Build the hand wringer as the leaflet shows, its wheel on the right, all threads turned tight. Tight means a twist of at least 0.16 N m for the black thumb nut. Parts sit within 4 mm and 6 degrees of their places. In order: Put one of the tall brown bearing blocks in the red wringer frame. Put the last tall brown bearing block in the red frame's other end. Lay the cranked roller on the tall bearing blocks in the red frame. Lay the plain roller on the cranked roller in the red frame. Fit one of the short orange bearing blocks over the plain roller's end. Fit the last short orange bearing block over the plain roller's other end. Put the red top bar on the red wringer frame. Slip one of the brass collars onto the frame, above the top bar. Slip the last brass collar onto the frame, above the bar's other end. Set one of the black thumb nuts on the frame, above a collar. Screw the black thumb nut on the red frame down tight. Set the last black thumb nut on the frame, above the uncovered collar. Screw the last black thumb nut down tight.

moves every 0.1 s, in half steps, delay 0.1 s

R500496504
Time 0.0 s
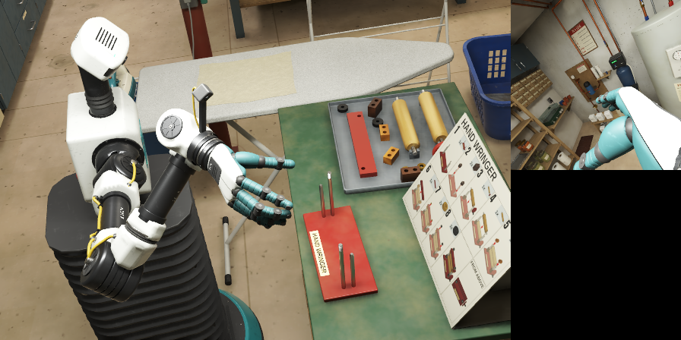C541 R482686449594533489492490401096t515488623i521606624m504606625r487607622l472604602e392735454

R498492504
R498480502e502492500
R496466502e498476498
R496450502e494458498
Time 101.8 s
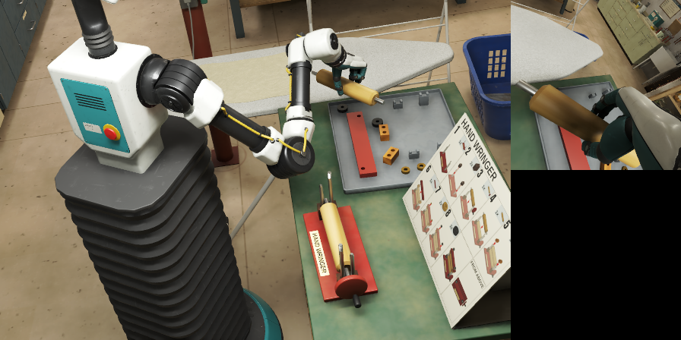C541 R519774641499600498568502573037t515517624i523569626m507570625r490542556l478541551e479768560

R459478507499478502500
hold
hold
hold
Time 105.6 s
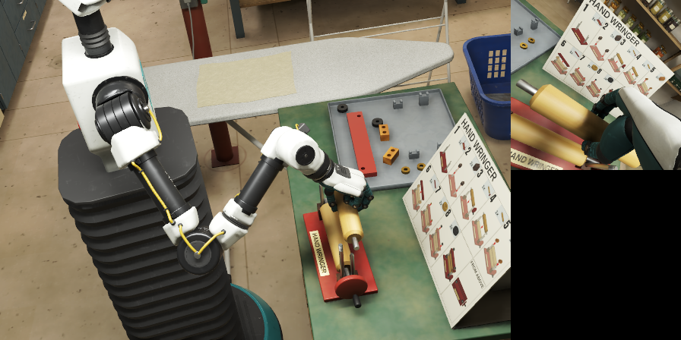C541 R511771517497600500600503506037t515517624i523569626m507570625r490543556l478542551e427768492

R479492525503492497500
R468496535503492497500
R466502536502494495500
R474510530
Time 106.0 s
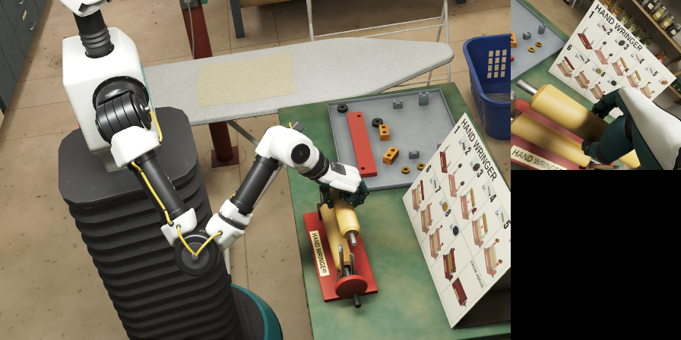C541 R507771522499600501599501511037t515517624i523569626m507570625r490543556l478542551e423770492

R483514521
R493510510
hold
hold
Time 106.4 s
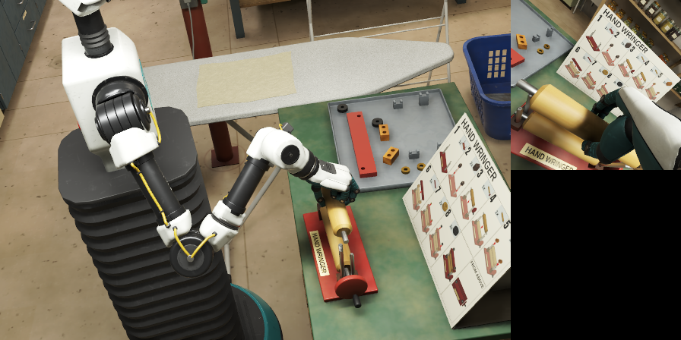C541 R504774525501600501599499512037t515517624i523569626m507570625r490543556l478542551e421773494

hold
hold
R498502505
R498512505
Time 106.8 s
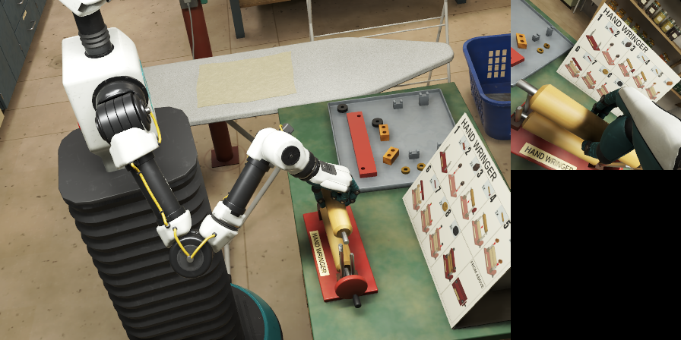C541 R504774525501600501599499512037t515517624i523569626m507570625r490543556l478542551e421773494

R497526503t503529492m499488496
R499534503497500499500
R498542501
R499546503
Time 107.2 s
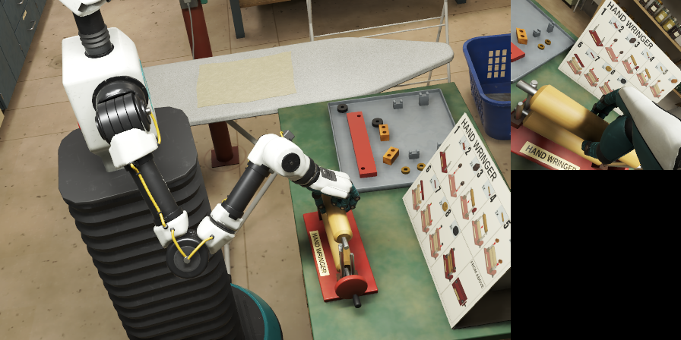C541 R504782525501600500599499512037t515518624i523569626m506570625r490543556l478542551e417777497

R497548503
R497546503
R499538503
R499530503
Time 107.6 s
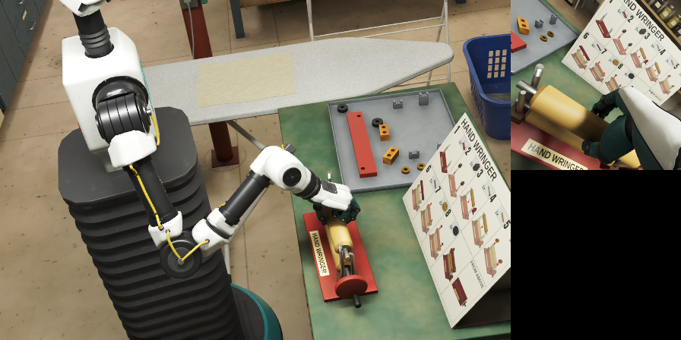C541 R504791525501600500599499512037t515518624i523569626m506570625r490543556l478542551e412780500

R499520503
R499512503
R499504503
hold
